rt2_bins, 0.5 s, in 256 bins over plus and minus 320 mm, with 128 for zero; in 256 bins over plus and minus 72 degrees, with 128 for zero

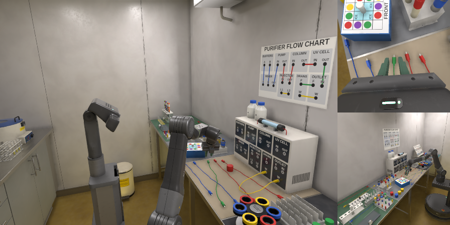R 509 474 67, 12 48 -87, 97 -24 0, 26. Base. Camera -92 -683 683, 26 94 -23, 96 -28 -4

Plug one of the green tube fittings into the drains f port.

0 128 128 110 128 128 119 194 128 128 128
